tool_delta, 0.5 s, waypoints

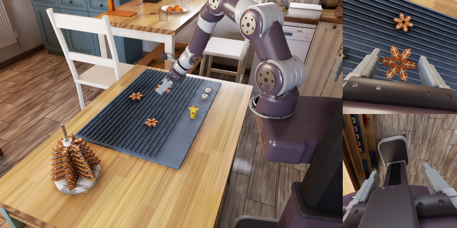R 632 419 796, 0 100 0, 99 0 -14, 94. L -35 589 1027, -59 79 17, 25 -2 97, 82. Base. Camera 693, 0 59 81, 100 -1 0

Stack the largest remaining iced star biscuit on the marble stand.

R500500500500500500500 L604323477524501471497 B500500500
